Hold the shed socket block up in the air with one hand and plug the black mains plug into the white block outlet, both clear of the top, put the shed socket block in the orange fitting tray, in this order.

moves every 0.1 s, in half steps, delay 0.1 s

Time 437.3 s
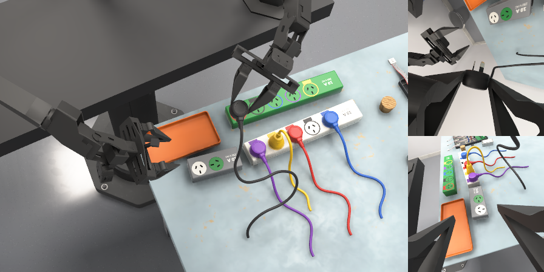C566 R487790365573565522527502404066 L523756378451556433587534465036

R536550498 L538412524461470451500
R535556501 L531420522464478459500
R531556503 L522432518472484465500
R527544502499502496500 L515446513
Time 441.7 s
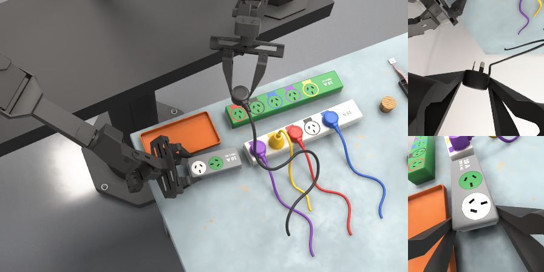C566 R499821368568570522524507403054 L521751381489551415599499487036

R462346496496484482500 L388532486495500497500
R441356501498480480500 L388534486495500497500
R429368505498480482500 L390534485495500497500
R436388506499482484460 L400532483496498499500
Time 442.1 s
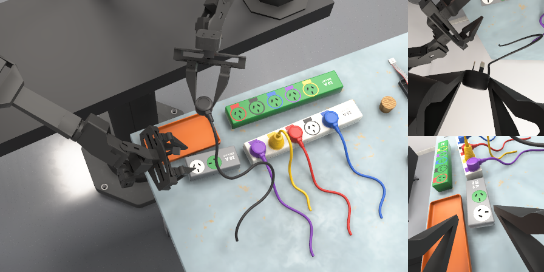C566 R494804368570566527532504405047 L503761380490552415599500489036

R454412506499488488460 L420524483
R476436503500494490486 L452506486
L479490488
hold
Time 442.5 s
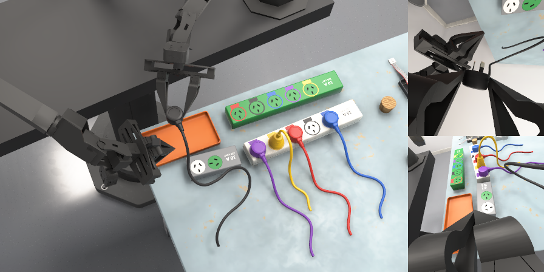C566 R485794369570563533540503408000 L489769378491553415599499489036

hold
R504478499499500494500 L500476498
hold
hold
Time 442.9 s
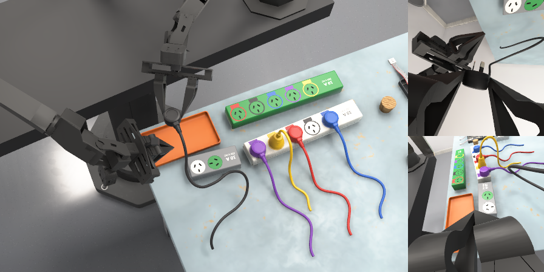C566 R485793370570563533540503408000 L489770378492552415599499490036

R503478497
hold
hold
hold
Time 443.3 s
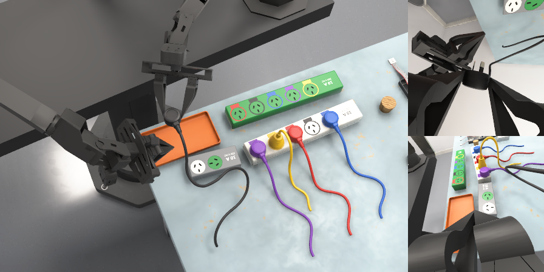C566 R485793370570563533540503409000 L489769378492552415599499490036

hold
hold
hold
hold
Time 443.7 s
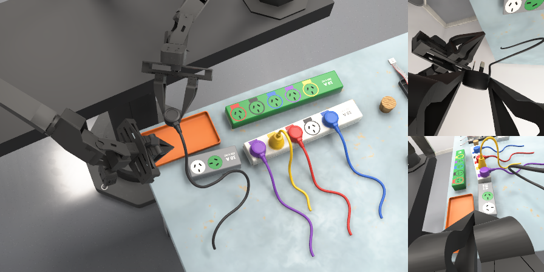C566 R485793370570563533540503409000 L489769378492552415599499490036

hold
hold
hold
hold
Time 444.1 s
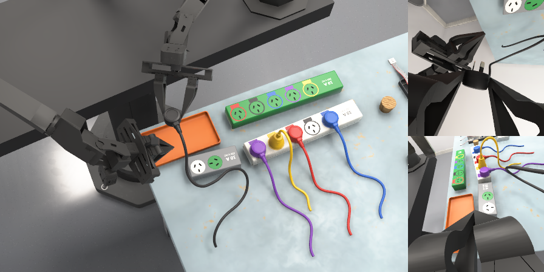C566 R485793370570563533540503409000 L489769378492552415599499490036

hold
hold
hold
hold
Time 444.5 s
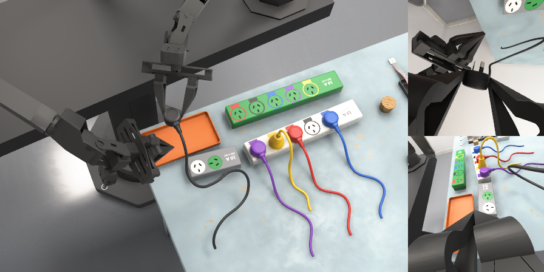C566 R485793370570563533540503409000 L489769378492552415599499490036

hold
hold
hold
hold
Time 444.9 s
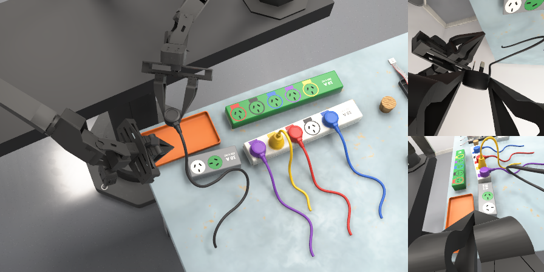C566 R485793370570563533540503409000 L489770378492552415599499490036

hold
R511488495497504497540
R517500492498508498540
R528524490498514500540
R537542490497516505526
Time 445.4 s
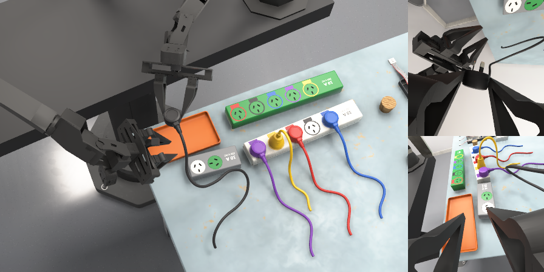C566 R485794369571563532539503408040 L489770378492552415599499490036

R543554489497518505500
R545556488497520505500
R543552491498518502500
R541544493500514500500
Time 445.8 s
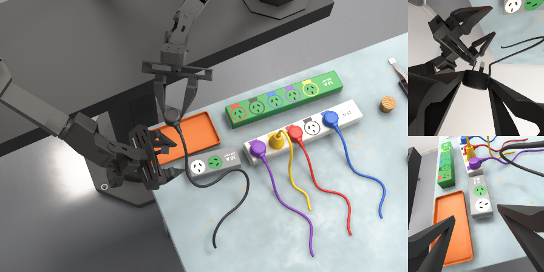C566 R490805368570567525529505405066 L489770378492552415599499490036

R538534498498508498500
R537526500
R535522502497500495500
R533520503
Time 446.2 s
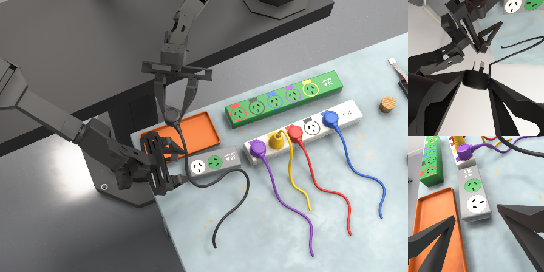C566 R494814367570569520523505403066 L489770378492552415599499490036

R529516502
R527510500
R525502501
R523496501
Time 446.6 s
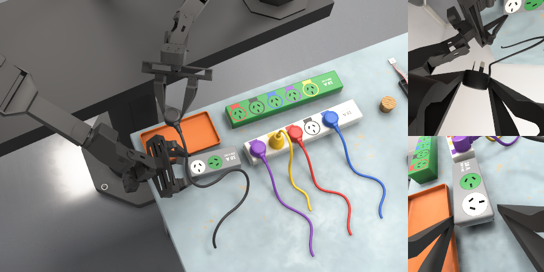C566 R497821368570569521524505403066 L489770378492552415599499490036

hold
hold
hold
hold
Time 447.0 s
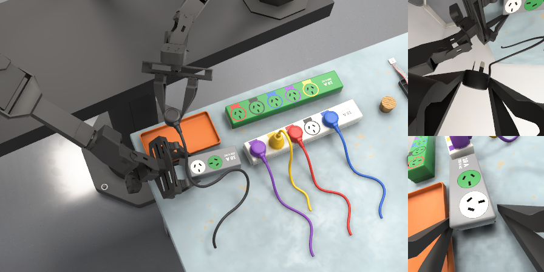C566 R498823368570569521524505403066 L489770378492552415599499490036

R512480499499500494460
R512480499499500494460
R512480497497500495460
R512480497497502497490
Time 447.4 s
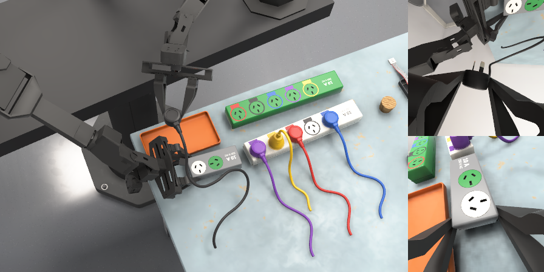C566 R498823368570568521524505403054 L489770378492552415599499490036

R508468500497500497490
R505446503497500495490
R499418506496498493500 L497480497
R492388510498496492500 L498484492
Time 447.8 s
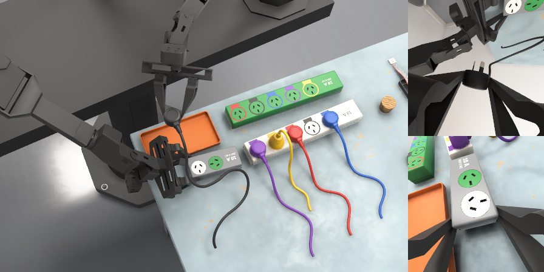C566 R498823368569569520523505403054 L489770378492552415599499490036

R486360509499494488500 L497494484496500501500
R473348508499488484500 L497504476
R457350501496482482500 L497508468496498499500
R444354496496478482500 L496508462496498499500
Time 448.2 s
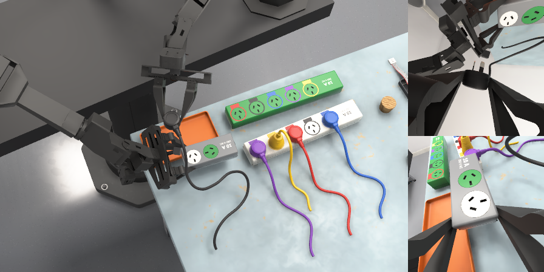C566 R494809371569568524528505404054 L488772376492553415599499490036

R445366492498480482500 L496506464
R454386496500484484500 L496500470
R471412498499490486500 L497490478
R486434501
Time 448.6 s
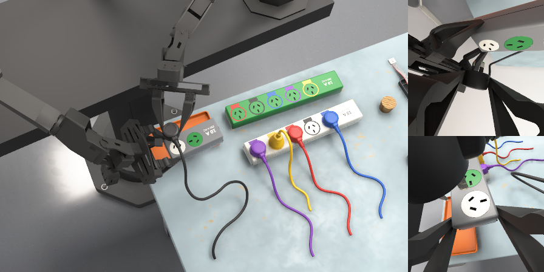C566 R485795370570564532539503408054 L488777372494553416600497491036

L498478490494500501500
hold
R502456500498500492500 L498476492
hold
hold
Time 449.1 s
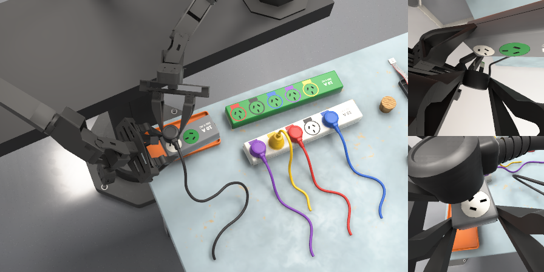C566 R484793370570564533540504409054 L488778371494553416600497491036

L500478490495498503500
L503484485497496503500
L503494487496494501500
L506504490498496500500
L505504495
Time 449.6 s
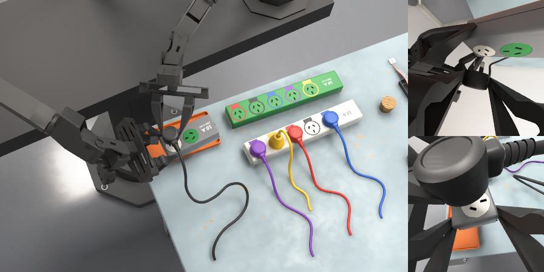C566 R484793370569564533540504409054 L488779371495553416600498493036

L503500495
hold
hold
L502490498
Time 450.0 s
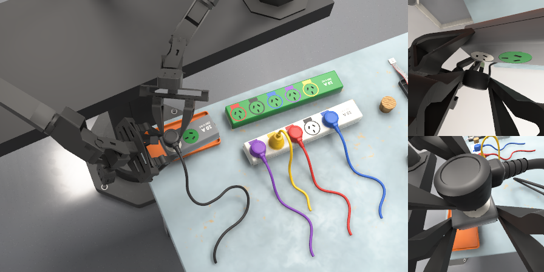C566 R484793370569564533540504409054 L488781370496553416600498494036

hold
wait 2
L502488498
L502490498
L502492498
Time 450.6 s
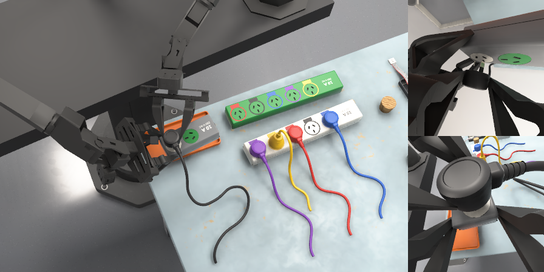C566 R484793370569564533540504409054 L488781370496553416600498494036

L502496498
L502498498
L503500497
L505510497500500498500
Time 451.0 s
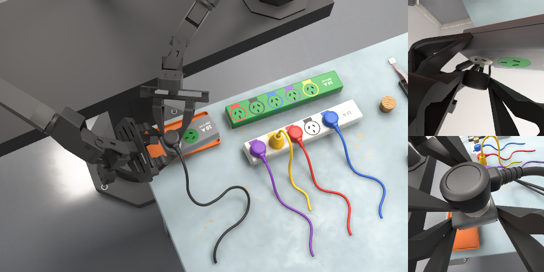C566 R484793370569564533540504409054 L489783370496553416600498494036

L506520501502498498500
L506518501
hold
hold
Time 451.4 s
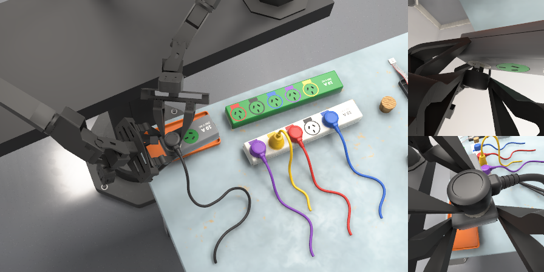C566 R484794370569564533541504409054 L489784370496553416600498494036

hold
R507444496499502488500 L506516501
R509434496499504486500 L508524500
R513422495500504484500 L511540504506498499500
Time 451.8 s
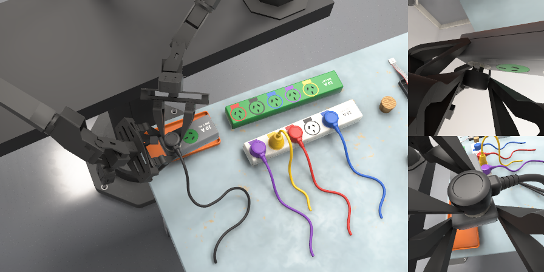C566 R484794370569564533541504409054 L489785370497553415600498495036

R517406494502506479500 L516556509509498496500
R519392494501506475500 L519568512513496495500
R523380491502506473500 L524582515515494495500
R525370491501508469500 L526594517520494496500
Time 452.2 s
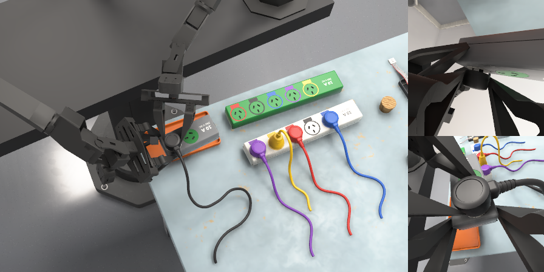C566 R484793370569564534540505408054 L489786370497553415600497494036

R526362490501508467500 L529604520521494493500
R526356488501510467500 L529608520523494493500
R526354486501510467500 L529610522
L529612522
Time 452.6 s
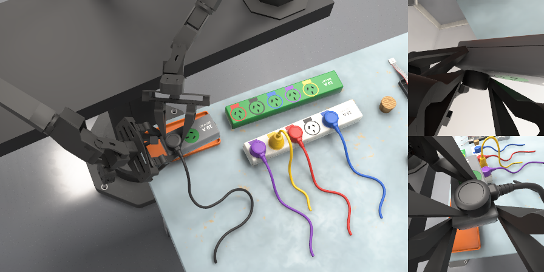C566 R484793371570563534540505408054 L490787371497553415600498495036

R524358489501510469500 L527606521
R518384490499506476500 L519578514517496492500
R511418494497504484500 L510546506509500494500
R501450496494500491500 L498510500502502498500
R493476497492498500500 L489480496494504499500
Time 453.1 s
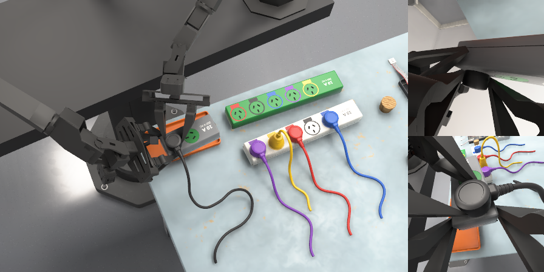C566 R484793371570563534540505408054 L489787371497553415600499495036

R493480497 L489470494491504498500
L490468494
R501468496496500493500 L495478495495504495500
R503462495 L499488496497504495500
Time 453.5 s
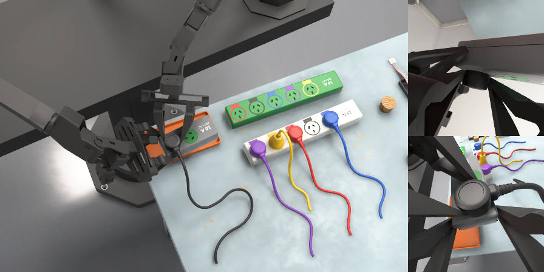C566 R483794370569564533541504409054 L489788371496553415600500496036

R505460495498500490500 L499490496
R505458495
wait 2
L500492498499504496511
hold
L500490498
hold
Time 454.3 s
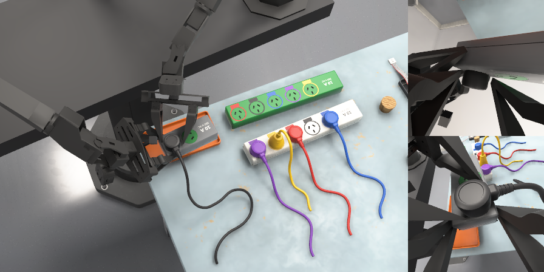C566 R483794370569564533541503409054 L489788370496553415600498494047

L498480500496500501500
L498460509493500506500
R505462503498504492500 L496446521
R503470512 L498434537493500506500
R496484529496506493500 L503422551
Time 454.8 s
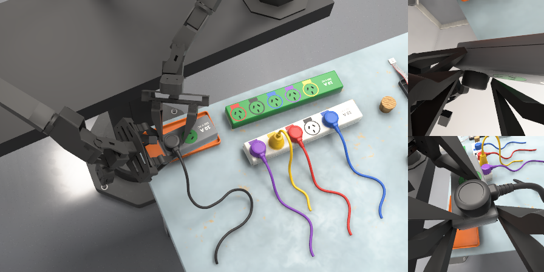C566 R483794370569564533541503409054 L489788371496553415600499495047

R487500552496508493500 L512416563
R482512565496510493500 L524414574
R479522570498512492500 L540410581
R482534557499512494500 L549408583
